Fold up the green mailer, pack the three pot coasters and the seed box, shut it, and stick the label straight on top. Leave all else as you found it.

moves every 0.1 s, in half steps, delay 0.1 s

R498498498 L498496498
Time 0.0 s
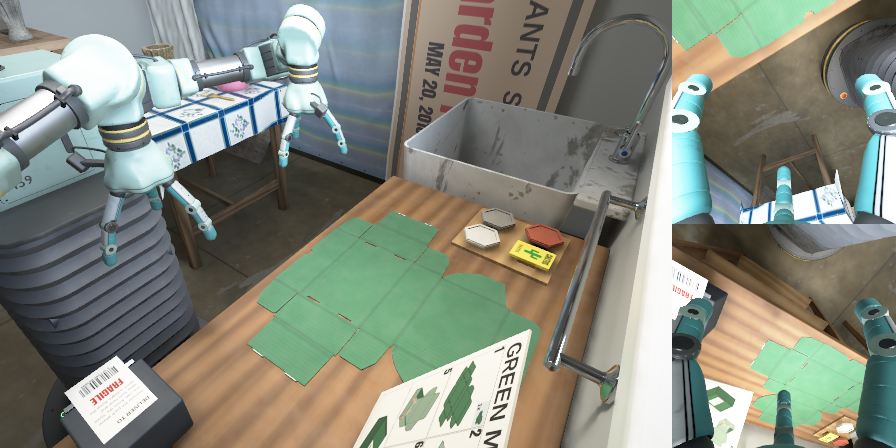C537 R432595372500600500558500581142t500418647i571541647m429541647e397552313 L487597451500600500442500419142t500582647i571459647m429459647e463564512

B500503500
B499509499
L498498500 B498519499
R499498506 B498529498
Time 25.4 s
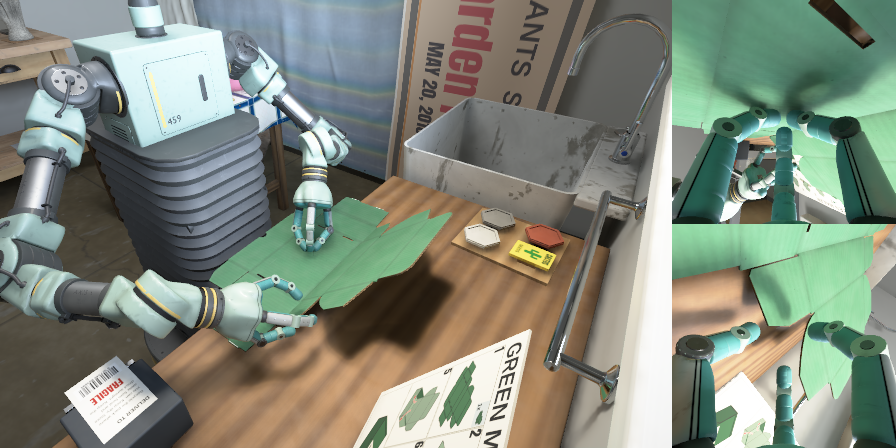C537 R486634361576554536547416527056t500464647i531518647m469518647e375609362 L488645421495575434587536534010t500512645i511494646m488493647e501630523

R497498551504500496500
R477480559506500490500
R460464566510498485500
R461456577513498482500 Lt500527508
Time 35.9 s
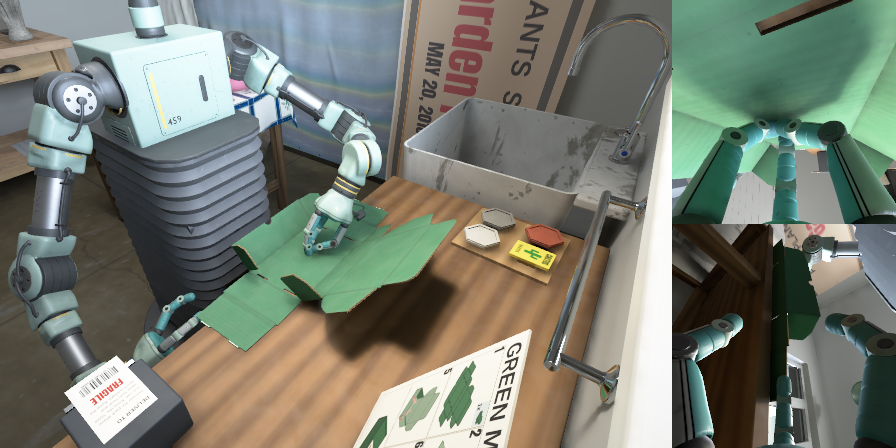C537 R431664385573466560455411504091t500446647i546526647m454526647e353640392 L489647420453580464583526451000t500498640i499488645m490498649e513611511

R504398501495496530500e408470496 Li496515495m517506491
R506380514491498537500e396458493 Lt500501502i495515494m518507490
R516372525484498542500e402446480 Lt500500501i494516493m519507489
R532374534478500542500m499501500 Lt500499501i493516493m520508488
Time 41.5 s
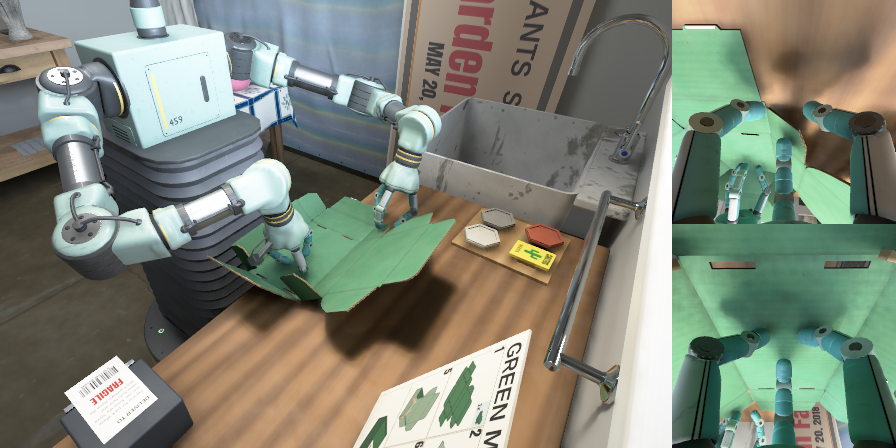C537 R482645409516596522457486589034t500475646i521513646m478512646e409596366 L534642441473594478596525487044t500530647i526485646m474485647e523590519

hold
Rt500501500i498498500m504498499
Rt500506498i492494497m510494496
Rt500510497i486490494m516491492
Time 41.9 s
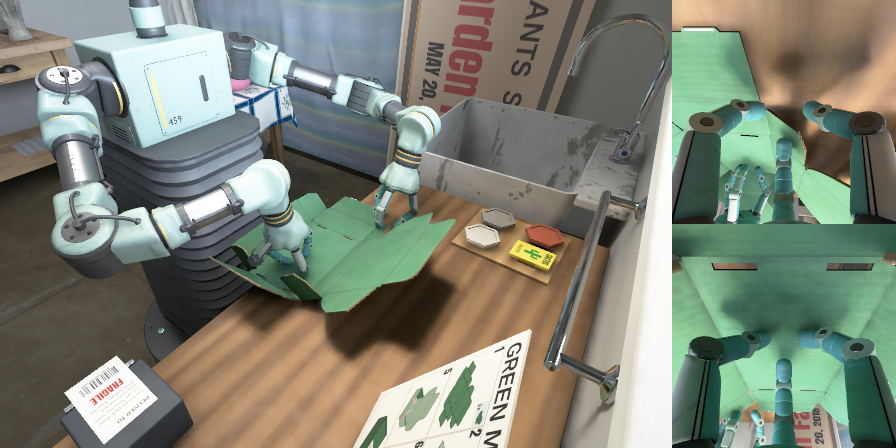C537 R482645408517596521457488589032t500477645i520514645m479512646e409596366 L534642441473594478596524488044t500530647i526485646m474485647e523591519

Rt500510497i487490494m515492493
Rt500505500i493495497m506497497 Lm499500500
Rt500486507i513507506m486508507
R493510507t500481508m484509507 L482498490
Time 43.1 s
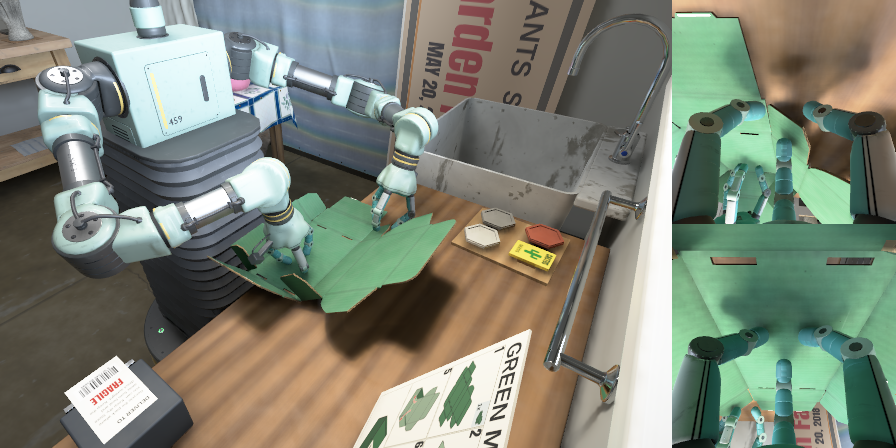C537 R482645409517596521457488589037t500472647i523514646m478513646e409596366 L532642440473594478596524488044t500530647i526485646m474485647e523591518

R493518496i510505503 L493498493
R491534495504502504500t500486503i509504503 L481502483
R488544495t500488503 L463498478
Rt500490503i508503503 L448484486500498500500
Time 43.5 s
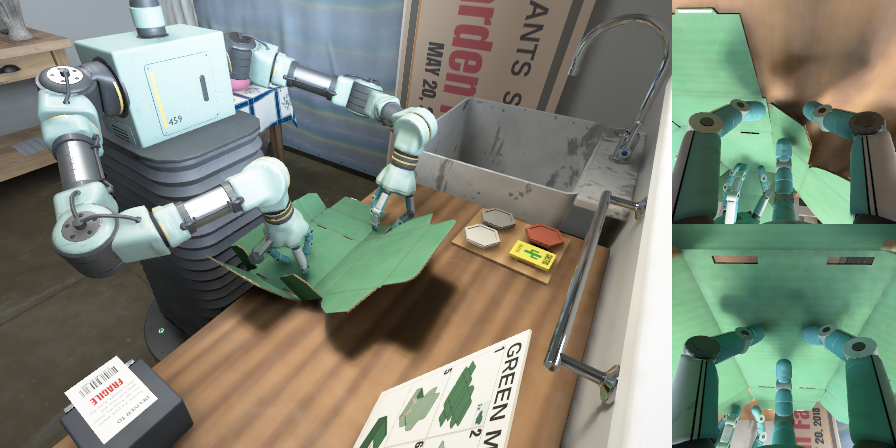C537 R482644409518596521457488589041t500469648i525515647m478513646e409596366 L531642439473594478596524488044t500530647i526485646m474485646e523591518

R488544495t500491503i507502503 L435466495
Rt500492503i507501503 L422450503
Rt500492503i507499503 L411446498
Rt500493502 L402454480t500499500
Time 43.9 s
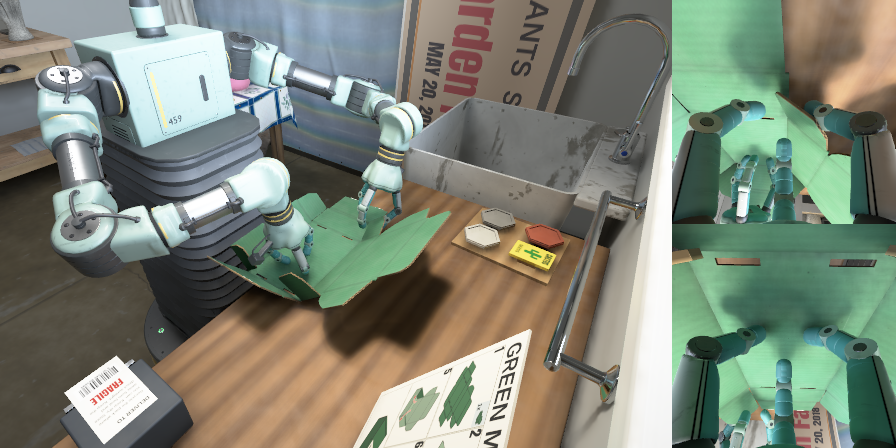C537 R482645409518596521456489589040t500471647i524517647m478513646e409596366 L521638438474594478596524489045t500531647i526485646m474485647e523592519

Rt500493502i506497503 L404472455499500499500
Rt500494502i505496503 L412498433496500496500t500498500
Rt500495502i505495503 L429518421493500493500
Rt500496502i505494503 L450536421492498491500t500497499
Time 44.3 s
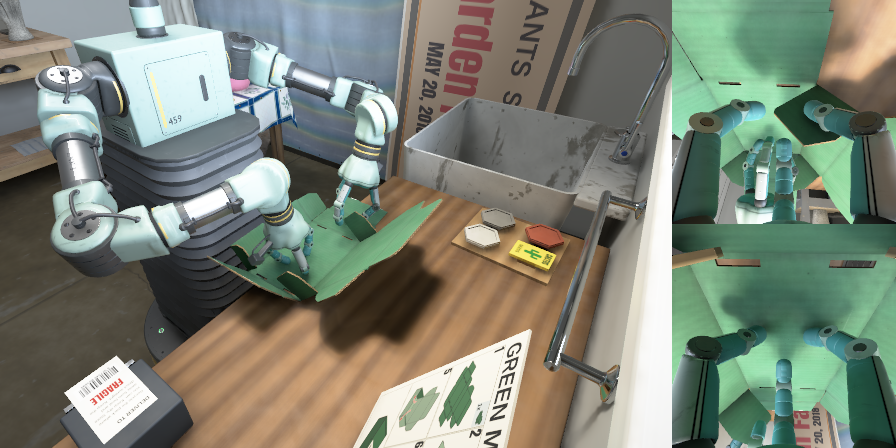C537 R482645409517596521456488589040t500471647i524517647m478513646e409596366 L508634432475594477597523488045t500531647i526485646m474485646e522592515

L470536431492498491500
Rt500497502i505492502 L484528454
Rt500498502
Ri505491502 L498506490
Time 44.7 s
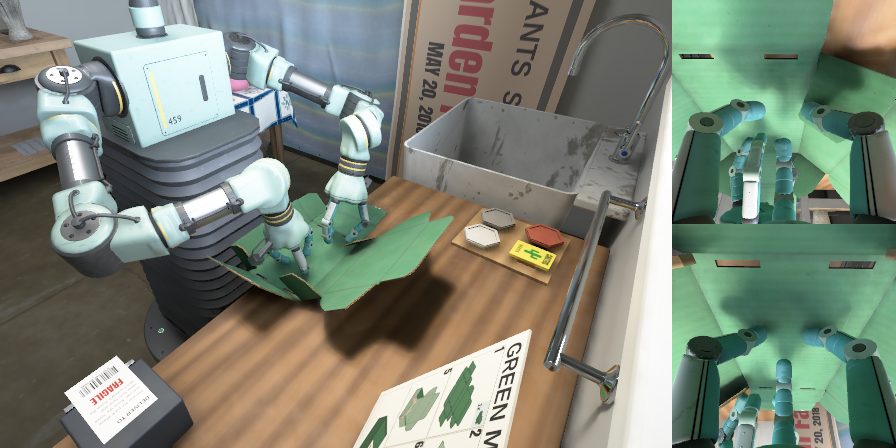C537 R482645408517596521456488589039t500472647i523517647m478513646e409596366 L503638423479594473598518489043t500529646i526485646m474485646e519596507

Rt500499501i505490502 L499492504t500501501
Ri504489502 L497472521
Rt500500501i504488502 L492446539t500502501
R489542501504502504500i504487502 L490422550
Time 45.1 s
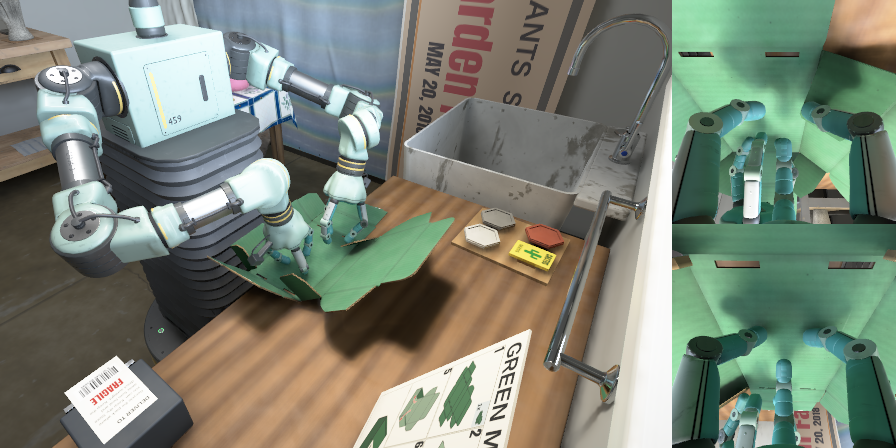C537 R482645408517596521457488589039t500472647i523517647m478513646e409596366 L503637423480594473598518489043t500529647i526485646m474485647e519596507

L488410564499500499500e521462548
R490542499t500501501i505486501 L494408585497500497500
Ri505485501 L491430604497500495500
Rt500501501 L483462616495500493500
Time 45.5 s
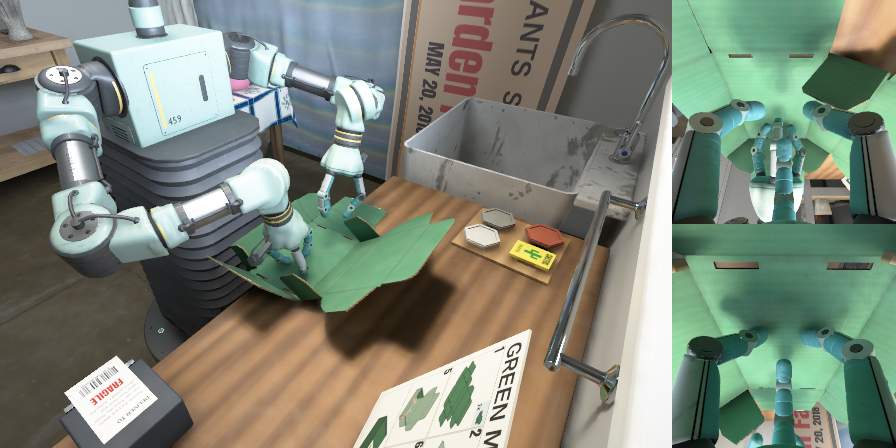C537 R482645408517596522457488589037t500473647i521516647m478513646e409596366 L501625433481594472598517489044t500530647i526485646m474485647e522591514

Rt500501501i507486500 L465498624497498495500
Ri509487501 L446532631497498495500
Rt500500502i510489501 L434550631498498496500
Ri511492502 L431558626498500496500
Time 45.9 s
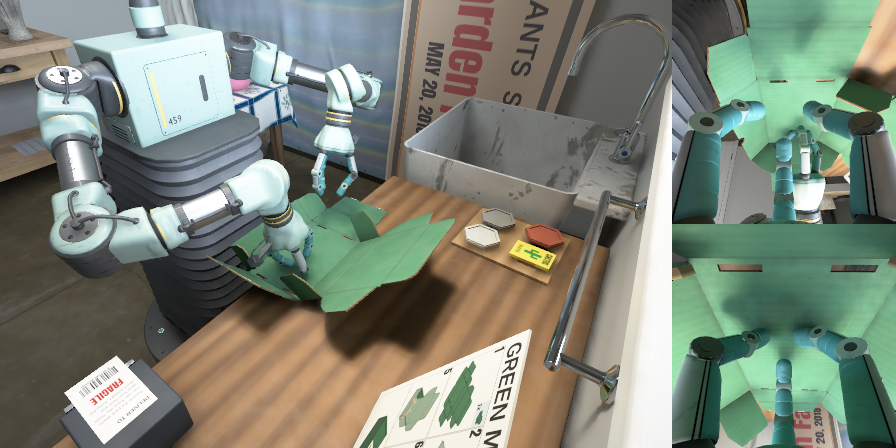C537 R482645408518596521457489590031t500475646i519509646m478513646e409596366 L497624452485594469599513489044t500530647i526485646m474485646e523591531

Ri512494502 L438560603
R488540505t500498502i512495502 L456562565500500497500
Ri513497503 L477564523
Rt500497502i514498503 L503562481
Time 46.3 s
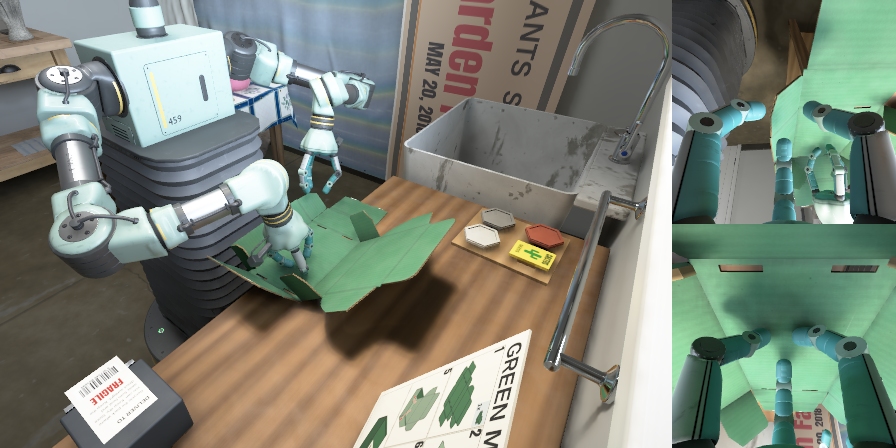C537 R482645408519596520457489590031t500476646i519507645m478513646e408596365 L488633467486594468599511490044t500530647i526485646m474485647e520596548

Ri514499503 L524544455501502501500
Ri515501504 L543516439503502505500
Rt500496503i516502504 L550486429505502507500
Ri516503504 L552466420505502510500
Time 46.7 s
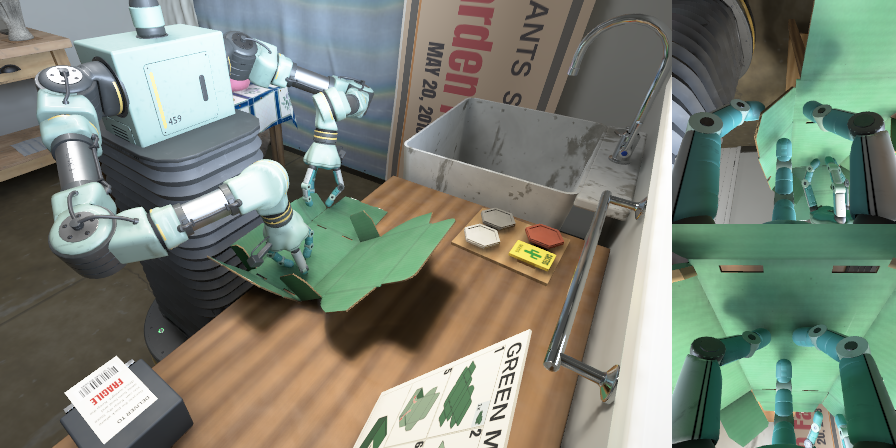C537 R482645408519596520457489590031t500476646i519508645m478513646e408596365 L492640461485594469599512489044t500530647i526485646m474485647e518601546

Rt500495503i517504504 L540462410505502510500
Ri518504505 L521470398
Rt500494503i518505505 L492484394
Rt500493503i519506505 L464502399
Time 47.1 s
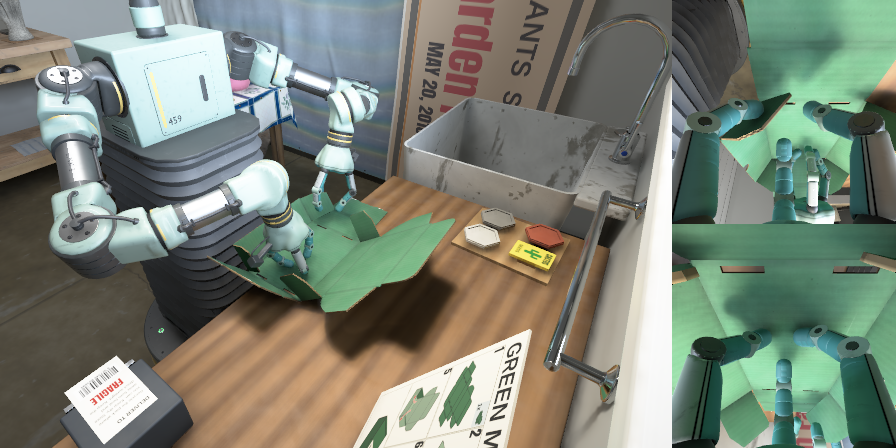C537 R482645407519596520457489590030t500477646i519508645m478513646e408596365 L497635448480594472598517488046t500530647i528484647m474485646e521598534

Ri520507505 L444518413
Rt500492504i520508506 L435530434i497501500
Ri521509506 L439530457
Ri522510506 L457522476
